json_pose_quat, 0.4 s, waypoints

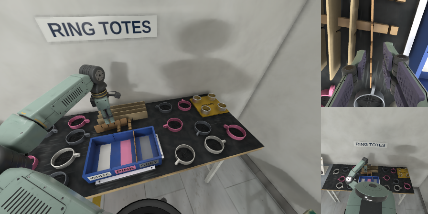R 739 143 91, -1 0 -100, -98 -18 1, 26. Base. Head -13 40. Camera 239 -19 547, 75 -17 -64, -22 -97 0
{"arm": {"position": [0.739, 0.143, 0.091], "rotation": [0.002, 0.769, -0.639, -0.003], "gripper": 0.026}, "base": [0.000, 0.000, 0.000], "head": [-0.226, 0.699]}

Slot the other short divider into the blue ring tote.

{"arm": {"position": [0.744, 0.147, 0.054], "rotation": [0.000, 0.758, -0.652, 0.001]}}
